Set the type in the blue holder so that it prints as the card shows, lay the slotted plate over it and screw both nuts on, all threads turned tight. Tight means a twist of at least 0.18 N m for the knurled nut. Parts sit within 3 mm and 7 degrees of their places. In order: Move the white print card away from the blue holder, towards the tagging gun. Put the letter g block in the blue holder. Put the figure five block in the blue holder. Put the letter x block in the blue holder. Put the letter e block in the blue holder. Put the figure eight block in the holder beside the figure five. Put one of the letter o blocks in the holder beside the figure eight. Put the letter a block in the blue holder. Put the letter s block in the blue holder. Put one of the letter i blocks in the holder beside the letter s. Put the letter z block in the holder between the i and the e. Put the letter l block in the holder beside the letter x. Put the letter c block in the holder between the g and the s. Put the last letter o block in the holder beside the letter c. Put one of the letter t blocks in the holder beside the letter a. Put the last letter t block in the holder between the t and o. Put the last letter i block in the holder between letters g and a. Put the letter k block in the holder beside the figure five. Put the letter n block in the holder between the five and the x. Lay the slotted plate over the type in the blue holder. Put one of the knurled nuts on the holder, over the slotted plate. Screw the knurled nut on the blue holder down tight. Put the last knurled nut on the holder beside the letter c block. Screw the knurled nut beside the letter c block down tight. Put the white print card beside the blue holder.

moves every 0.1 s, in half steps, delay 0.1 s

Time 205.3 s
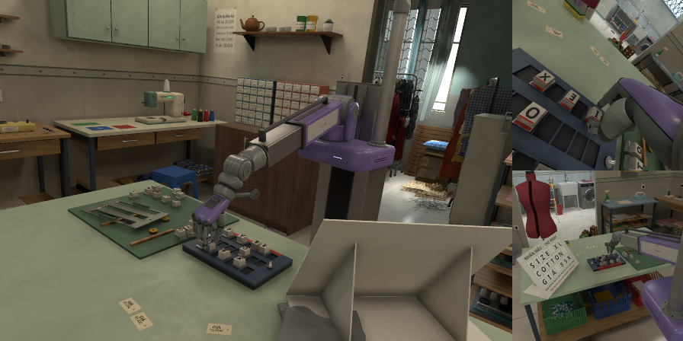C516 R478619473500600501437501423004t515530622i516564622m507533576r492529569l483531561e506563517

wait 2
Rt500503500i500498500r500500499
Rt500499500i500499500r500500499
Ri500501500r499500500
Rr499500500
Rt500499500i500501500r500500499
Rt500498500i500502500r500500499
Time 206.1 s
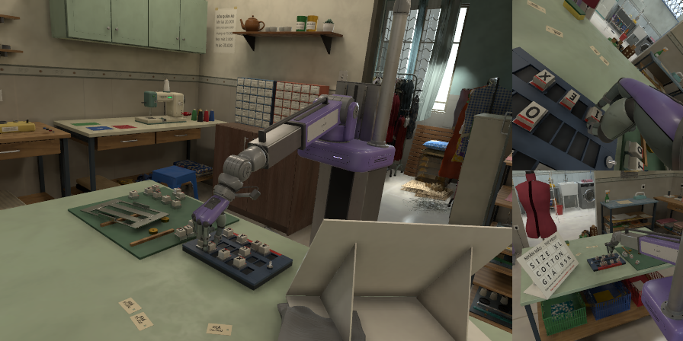C516 R478619473500600501437501423006t515528622i516565623m507533576r492529570l483531561e506563517

Ri500503500
hold
hold
Rt500498500m500501503r500501503l500500502
R500496503i500501500m500502507r500500504l500500505
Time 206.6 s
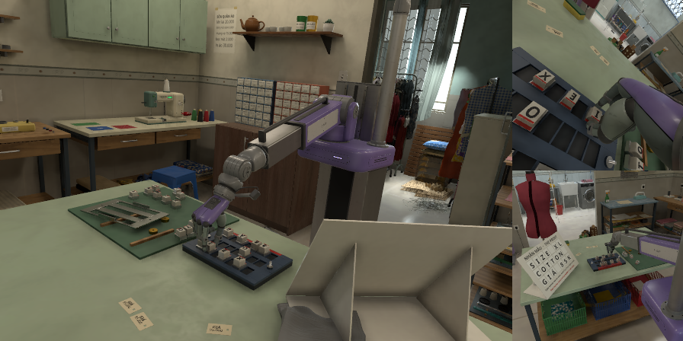C516 R478619473500600501437501423009t515527622i516568623m507533576r492529569l483531561e506563517

Ri499502500m500502507r500500505
Rm500502507r500500504l500500505
R501496501m500501503r500501503l500501502
R501492501m499501503l500501503
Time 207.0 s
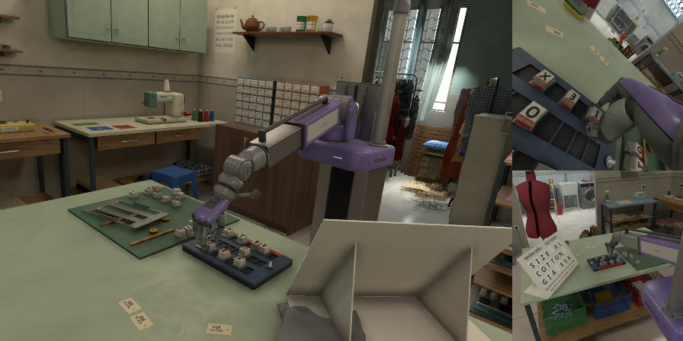C516 R478619474500600501437501423012t515525622i515570623m507535584r492530575l483531566e506563517

R500486503r499501502
R500476503l500501502
R500464503l500501502
R500454506500502500500m500501500l500501502
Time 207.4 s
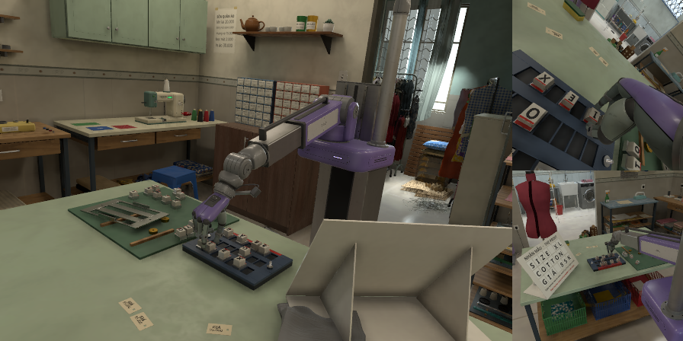C516 R478617474500600501437501423013t515525622i515570623m506536586r491531578l482532569e507561517

R500452514500506500500
R499452535500516500500
R498452565500532500500
R498464596500546500500
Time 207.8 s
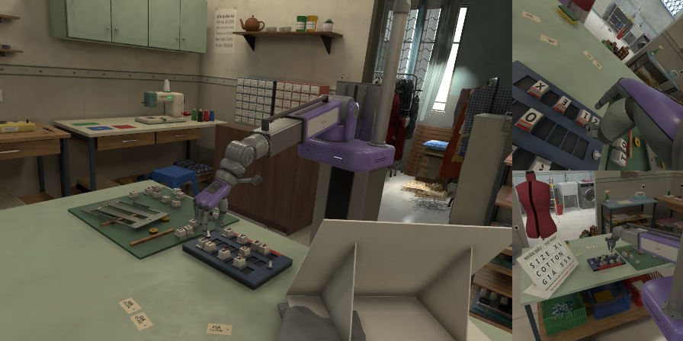C516 R478607477500600501433501426013t515525622i515570623m506537586r491531579l482532570e508553520

R499480616500556500500
R497492626500562500500
R498498629501566501500
R498500632501566501500
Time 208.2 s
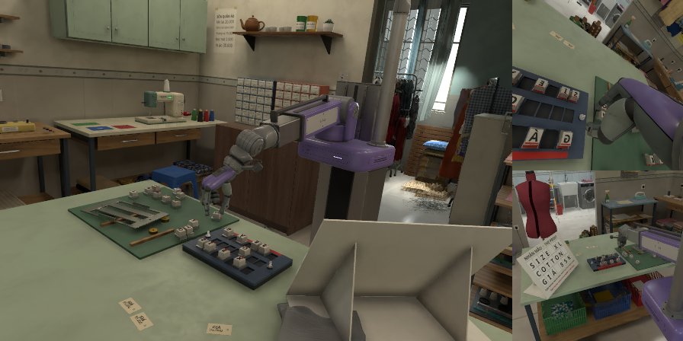C516 R477603498501600499410500456013t515525622i515570623m506537586r491531579l482532570e515549534

R499500630501566501500
R497508620503560500500
R497522603503552500500
R498534576503538500500
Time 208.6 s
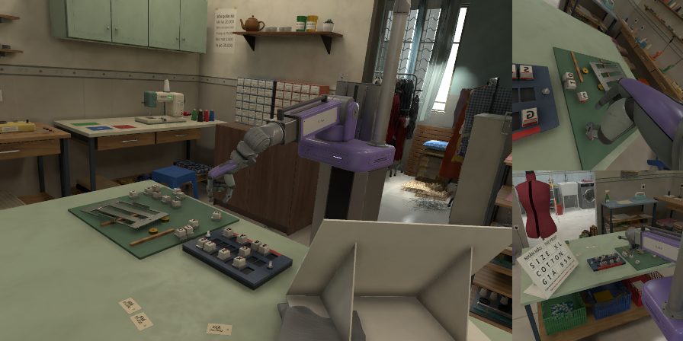C516 R477603524500600499400500500013t515525622i515570623m506537586r491531579l482532570e520549548

R498540542503522500500
R499534518
hold
hold
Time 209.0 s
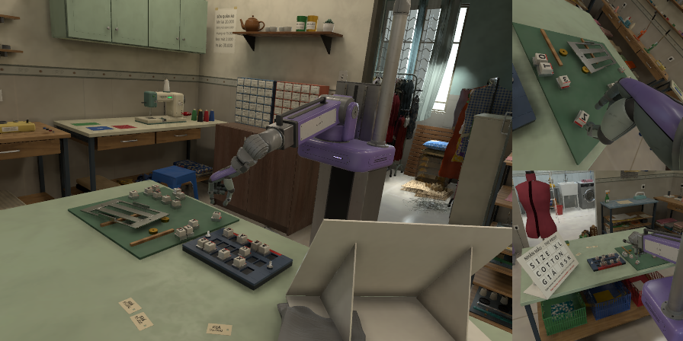C516 R477610534500600500402500518013t515525622i515570623m506537586r491531579l482532570e520555552

hold
hold
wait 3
R497514497500502500500
R494530492
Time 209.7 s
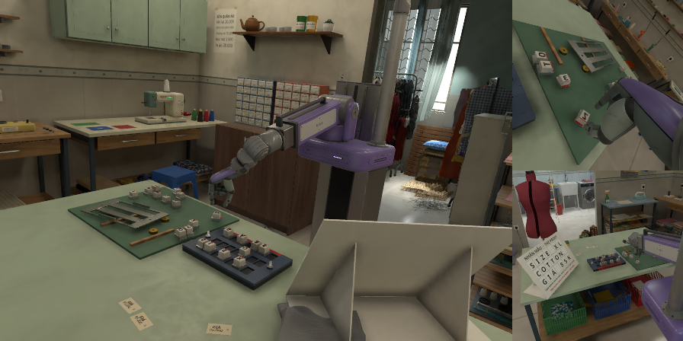C516 R477611534500600500402500518013t515525622i515570623m506537586r491531579l482532570e520555552

R496538493
R497536497
R499528501
R500520503
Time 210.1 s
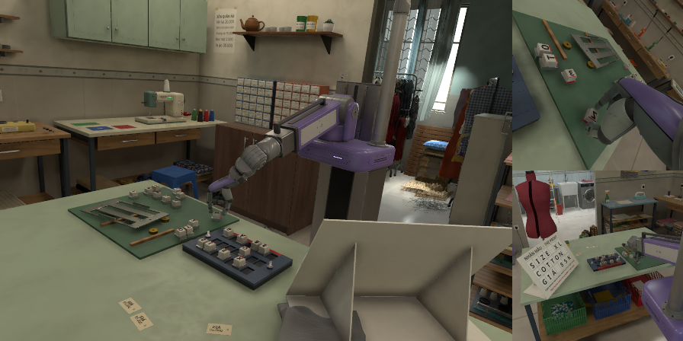C516 R476619533500600500402500519013t515525622i515570623m506537586r491531579l482532570e519561550

R500510503
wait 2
Rt500503500i500499500
Rt500505500i500496500
Ri501493499
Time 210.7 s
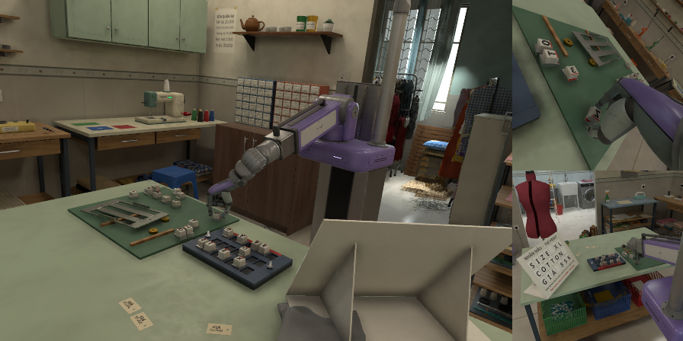C516 R476621533500600500402500519013t515525622i515570623m506537586r491531579l482532570e519563550

Rt500504500i500497500
Rt500504500i500498500
Rt500502499i500501500
Rt501504498i501497499m500498496r501499496l501500498
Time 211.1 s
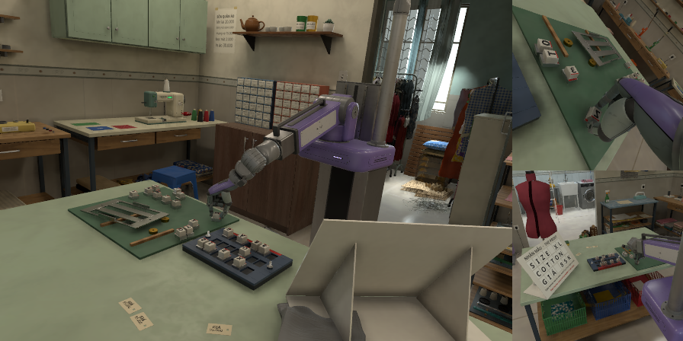C516 R476621533500600500402500519007t515530622i515566623m506537586r491531579l482532570e519563550

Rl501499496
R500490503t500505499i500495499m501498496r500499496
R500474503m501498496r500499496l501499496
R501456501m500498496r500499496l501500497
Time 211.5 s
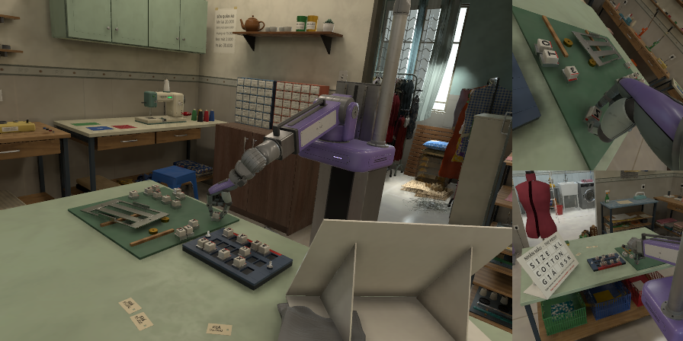C516 R476620533500600500402500519004t516531621i516566622m506535583r492530575l483531566e519563550

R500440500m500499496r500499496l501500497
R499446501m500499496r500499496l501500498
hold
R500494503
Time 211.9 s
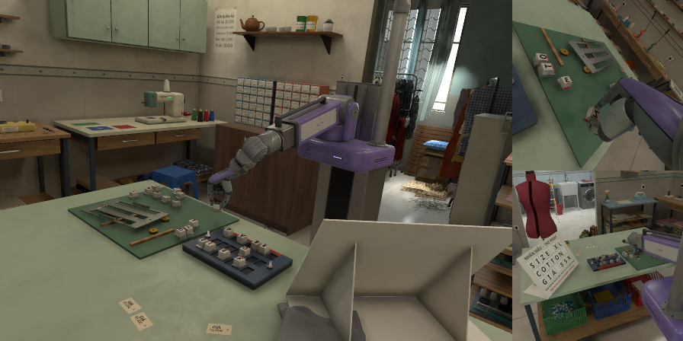C516 R476610533500600500402500519003t515531622i515566622m507533578r492529571l483531562e520555550

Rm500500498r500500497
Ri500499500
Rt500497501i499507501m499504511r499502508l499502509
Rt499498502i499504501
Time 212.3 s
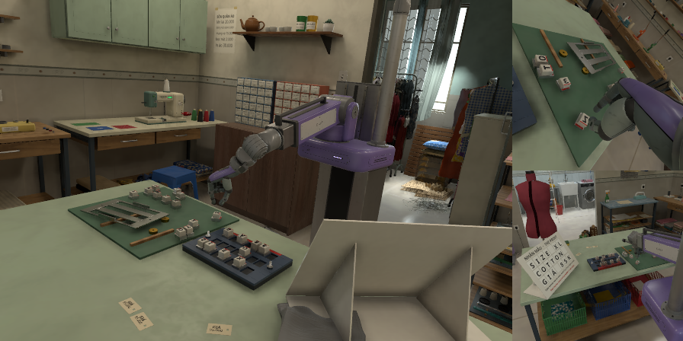C516 R476609533500600500402500519000t515535620i516562622m507533576r492529570l483531561e520554551

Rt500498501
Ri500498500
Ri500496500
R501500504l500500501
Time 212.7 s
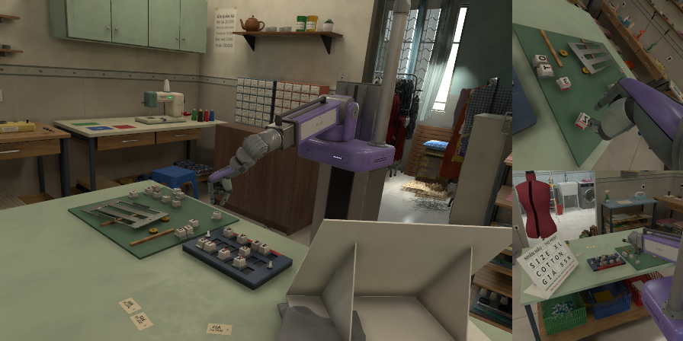C516 R476610533500600500402500519003t515533622i515566623m506537587r491531579l482532570e520554551

R504506507499498501500t500497500i500501500
R504508510t500493500i500506500
R503506508500498500500t500492500i500507500
hold
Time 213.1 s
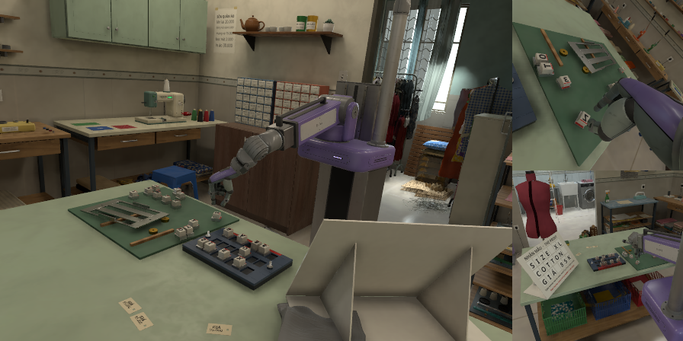C516 R477611534500600500402500518006t515530622i515565623m506537587r491531579l482532570e521555552

hold
R501498501
hold
hold
hold
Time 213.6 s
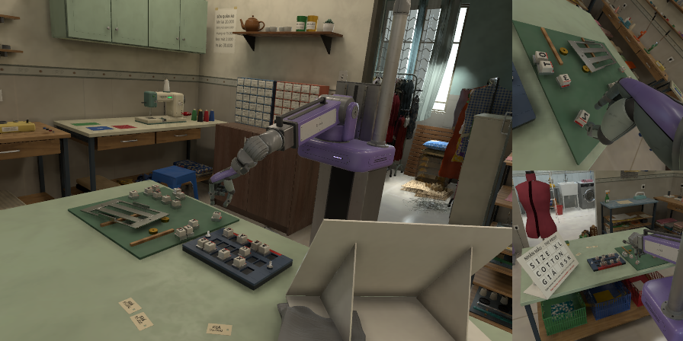C516 R477611535500600500402500518014t515525622i516570623m506537587r491531579l482532570e521555552

R497514497
R494530492
R496538493
R499534499
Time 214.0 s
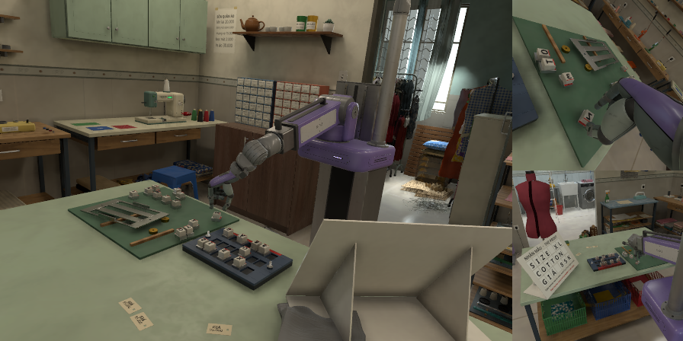C516 R476615533500600500402500518014t515525622i516570623m506537587r491531579l482532570e520558551

R500528503
R499520501
hold
R501502501
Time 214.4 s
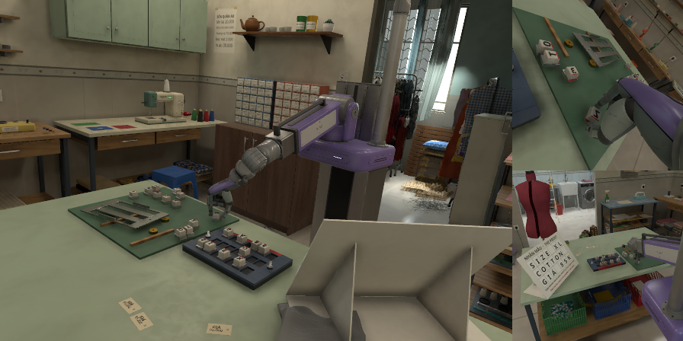C516 R476621533500600500402500518014t515525622i516570623m506537587r491531579l482532570e520563551

hold
Rt500503500i500494499
Rt500505500i500493499
hold
Rt500504500i500499500
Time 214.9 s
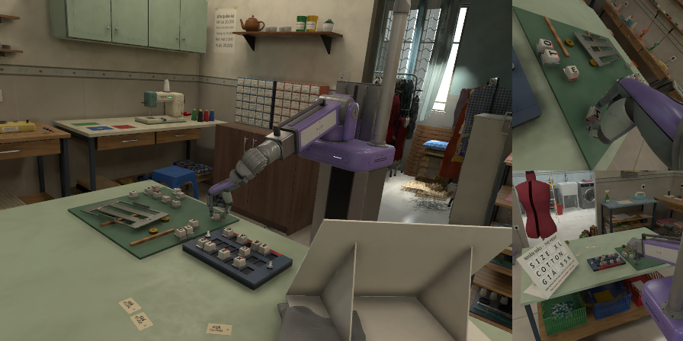C516 R476621533500600500402500518009t515527622i515565623m506537587r491531579l482532570e520564550

Rt500501500i500503501
Rt500505499i500498500m500499497r500499497l501500498
R499490501m501498496r501499496l501499496
R499476501t501507498i501494499m501498496r501499496
R500456503i501494499m500498496r500499496l501499496
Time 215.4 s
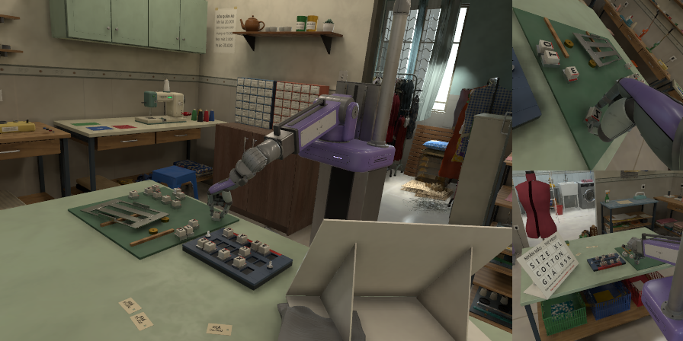C516 R476620533500600500402500518005t515530622i515565623m506535584r492530576l482532567e520563550

R500440503m500498496r500499496l501499496
R500446503t500506499m500498496r500499496
R499470501m500499496r500499496l501500497
Rr500500496
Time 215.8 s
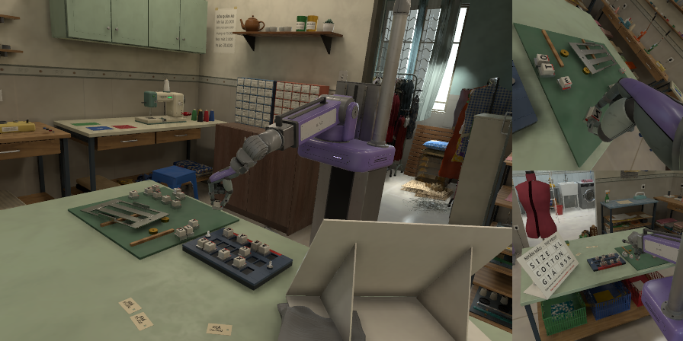C516 R476610533500600500402500518003t515531622i516565623m507533579r492529572l483531563e520555551

hold
Rm500500498
R501496499
R503484486500494500500r500500498
R504470467500484500500
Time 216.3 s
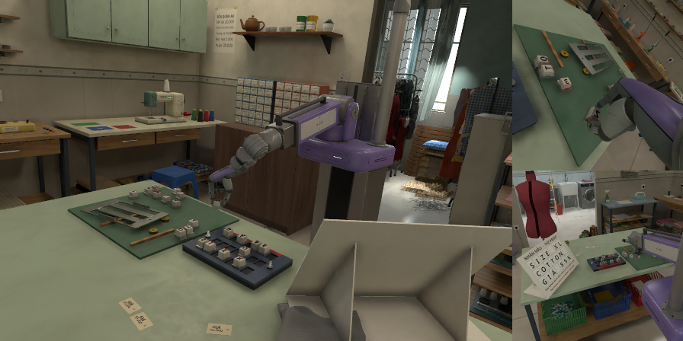C516 R476609533500600500402500517003t515531622i516565623m506533576r492529569l483531561e520554551

R508472438500468500500
R510482409500456500500
R513490387499446499500
R512494375497440500500
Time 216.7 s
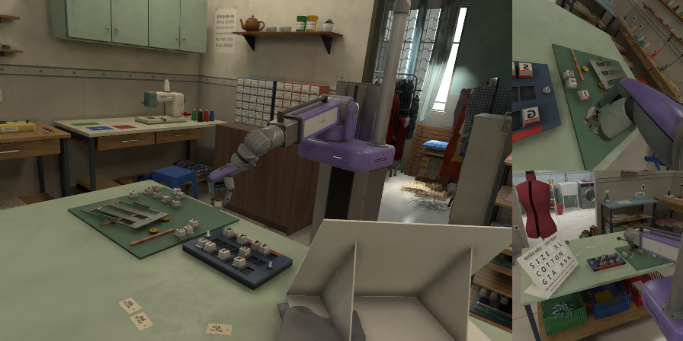C516 R478604518500600501400500493003t515531622i516565623m507533576r492529569l483531561e520550545

R514498371497438500500
R514498371497438500500
R514500368497438500500
R512504375497440500500
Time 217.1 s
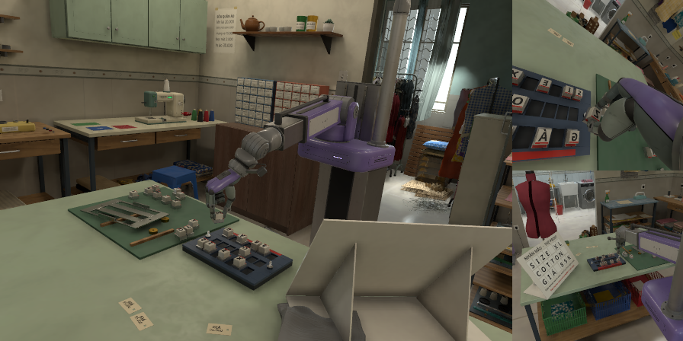C516 R481604491500600501413500451003t515531622i516565623m507533576r492529569l483531561e518550530

R511522391497448500500
R509540416497458500500
R505548455499476499500
R501544487
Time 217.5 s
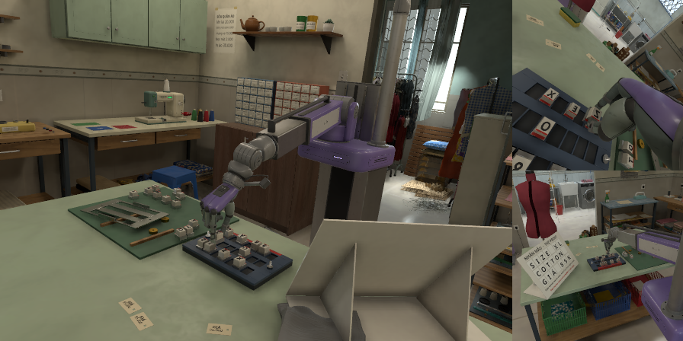C516 R483610470499600501434500425003t515531622i516565623m507533576r492529569l483531561e512554515

R501526501
R501508504497500500500
hold
hold
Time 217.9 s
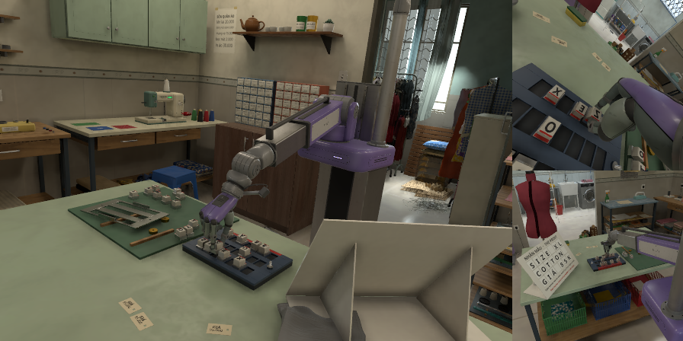C516 R483615469500600500435500424003t515531622i516565623m507533576r492529569l483531561e512560513

hold
hold
Rt502506498m500500499
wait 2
R499504501
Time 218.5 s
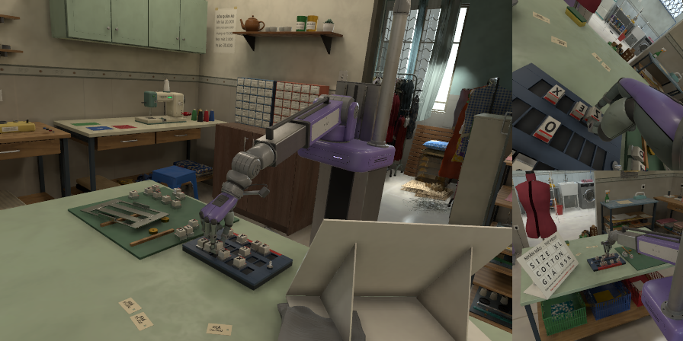C516 R483615469500600500435500424003t516531622i516565623m507533576r492529569l483531561e512560514

R499510501
R500510503
R500506503
R500504503
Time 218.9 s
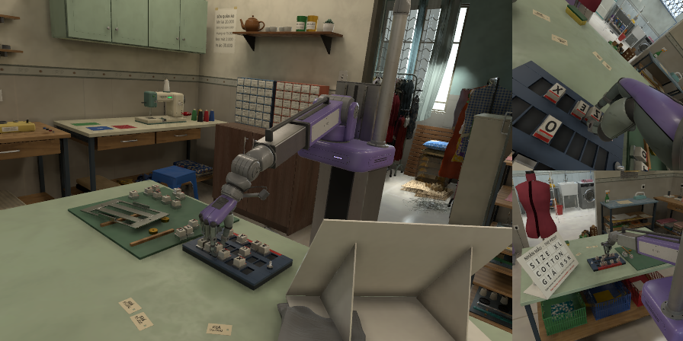C516 R483617469500600500435500424003t516531622i516565623m507533575r492529569l483531561e511562514

R500506503
R500506503
R500504503
R500502503
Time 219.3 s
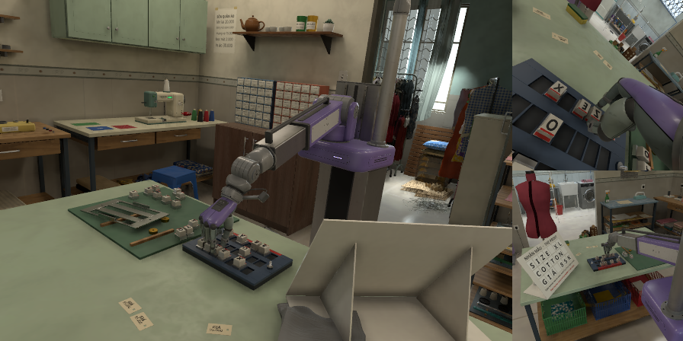C516 R483619469500600500435500424003t516531622i516565623m507533575r492529569l483531561e511563514

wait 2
Rt500504499i501496499
Rt500501500i500499500r500500499
Rt500499500i500501500r500500501
Rr499500500
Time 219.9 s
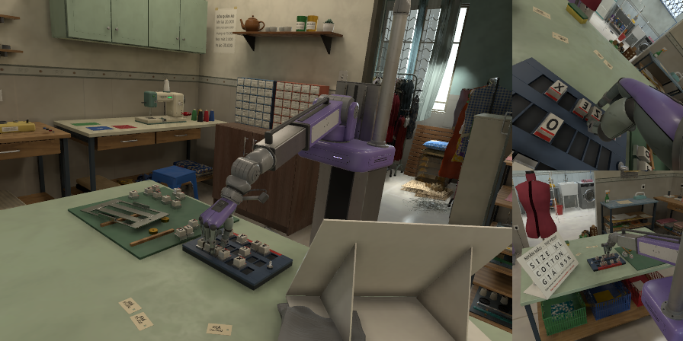C516 R483619469500600500435500424004t516531622i516566623m507533575r492529569l483531561e511563514

Rt500499500r500500499
Rt500499500i500501500r500500499
Rt500497500i500503500
Rt500496500
Rt500497500i500503500
Rt500499500
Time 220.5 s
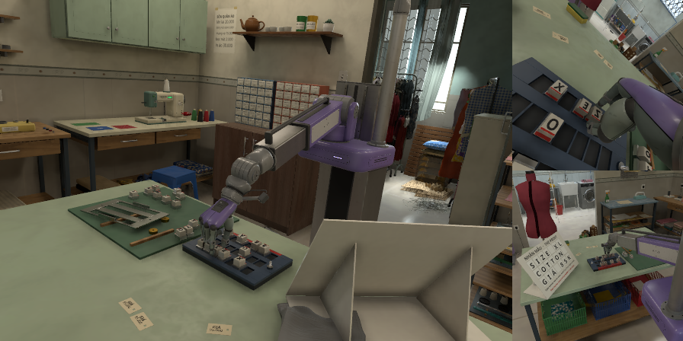C516 R483619469500600500435500424009t516527622i516568623m507533575r492529569l483531561e511563514

Rt500499500m500501503r500500502l500500502
R500496503m500502504r500501503l499501506
Rt500499500m500503505r499502506
Rm500501503l500501506
R500494500m500501503
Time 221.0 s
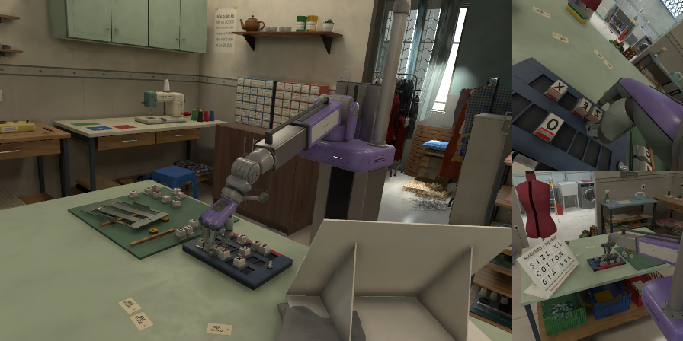C516 R483619469500600500435500424012t515525622i516570623m507535579r492530573l482531565e511563514

R500488500m500501503r500500502l500501504
R500482503i499500500m500501503r500500502
R500470503
R499458504m500500502
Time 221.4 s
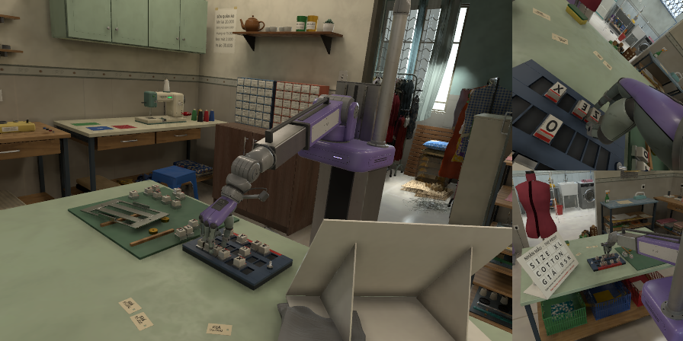C516 R483617469500600500435500424013t515525622i515570623m507536583r491531578l482532570e512562514

R496452510
R489452520m500500502
R475452543
R460456567m500500502
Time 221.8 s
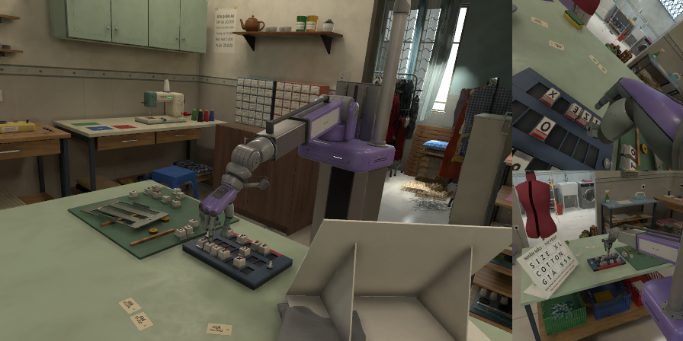C516 R482609471500600500435500424013t515525622i515570623m507536585r491531578l482532570e511554515

R446472590
R438486601
R435496607
R436498608
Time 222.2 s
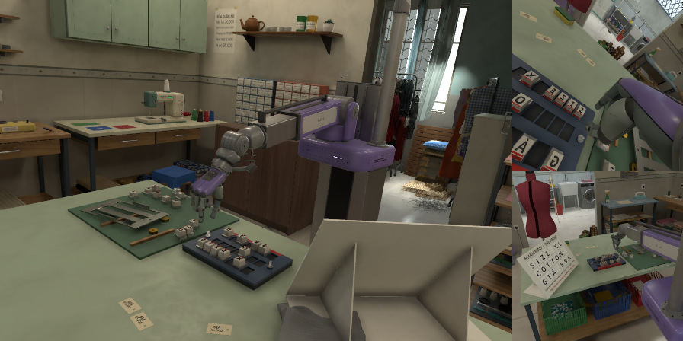C516 R472603487500600500435500424013t515525622i515570623m507536587r491531578l482532570e503549531

R434498611
R434498608500498500500
R434498608
R435500607
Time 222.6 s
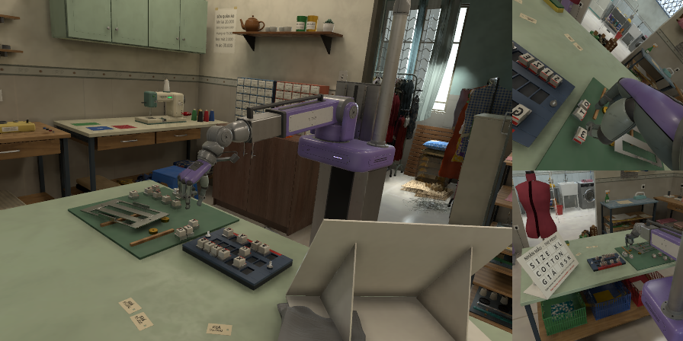C516 R458603510500600499436499423013t515525622i515570623m507536587r491531578l482532570e492549550

R436500608
R435498610
R434498608
R435498607
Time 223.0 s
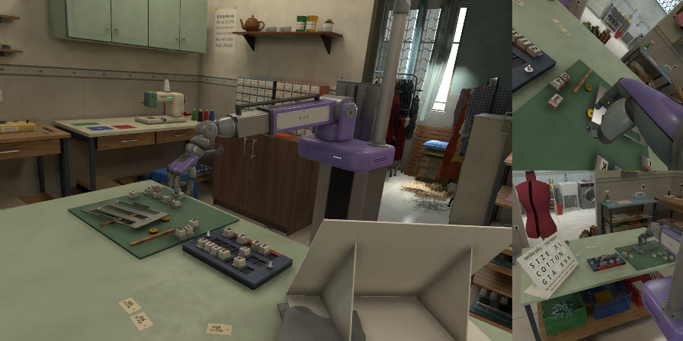C516 R444603532500600499436499423013t515525622i515570623m507536587r491531578l482532570e481549569

R436498606
R438502604
R443514593
R456528574
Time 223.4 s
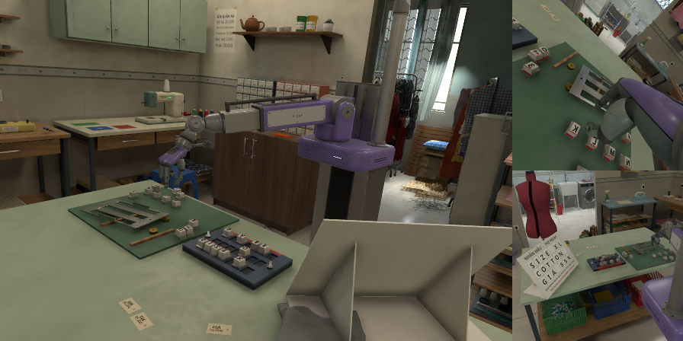C516 R431603554500600499436499423013t515525622i515570623m507536587r491531578l482532570e469550587

R474536547
R489536520
R497522506
R500508503
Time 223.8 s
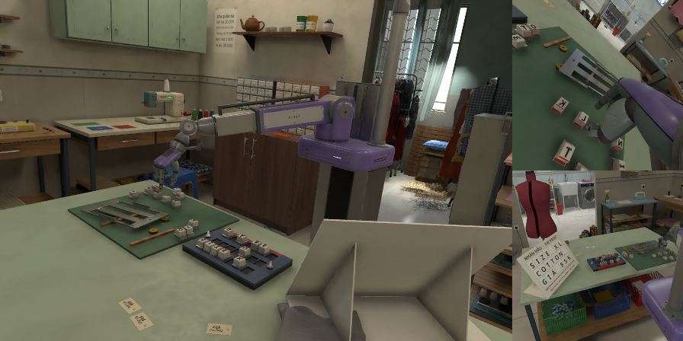C516 R424610565500600499436500423013t515525622i515570623m507536587r491531578l482532570e463555596

R501500501
R501498501500498500500
hold
hold
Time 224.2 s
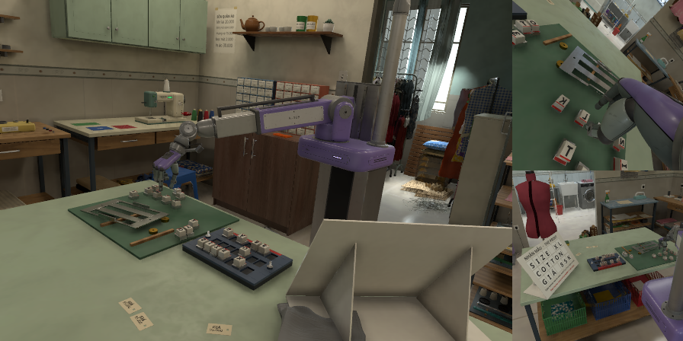C516 R424611565500600500437500423013t515525622i515570623m507536587r491531578l482532570e463556596

hold
R506514494
R507530490
R506538491
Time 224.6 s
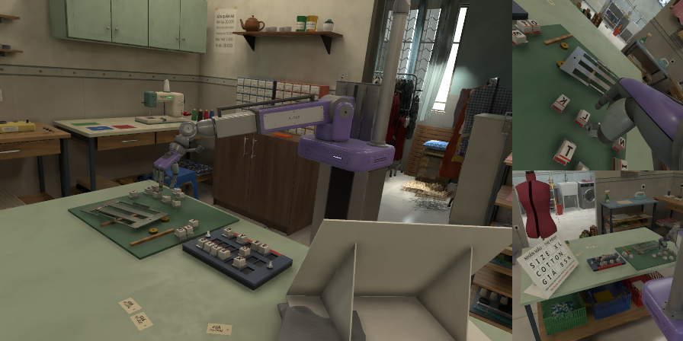C516 R425612565500600499437500422013t515525622i515570623m507536587r491531578l482532570e463557596

R503534497
R501528501
R501520501
hold
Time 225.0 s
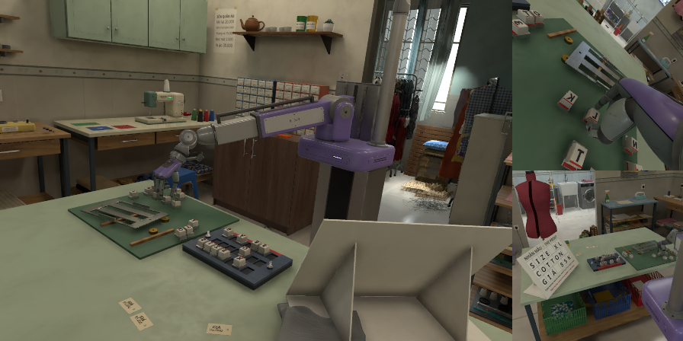C516 R425620563500600499437500422013t515525622i515570623m507536587r491531578l482532570e463564595

R501502501
Rt499501500i500499500
Rt500504500i501496500
R500498500
